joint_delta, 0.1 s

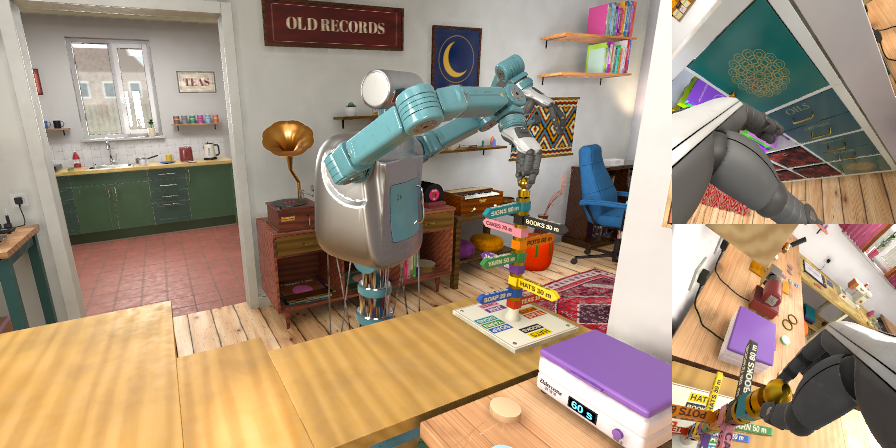R joints 125 16 -101 87 86 -107 115, 512 -122 386, 0 1 -100, 61 -79 -1, 12, tips 15 28 124, 15 65 125, 7 45 63. L joints 125 48 -77 101 87 -99 52, 468 229 495, 0 0 -100, -100 0 0, 96, tips 15 12 123, 21 -106 124, 4 -106 125. Torso joints 383. Base. Camera 716 -1180 559, -58 77 -26, 80 59 -3

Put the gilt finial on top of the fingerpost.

R544420396396620482621488t500502500i501498499m500500501 L500500500501500501501500 B500500500
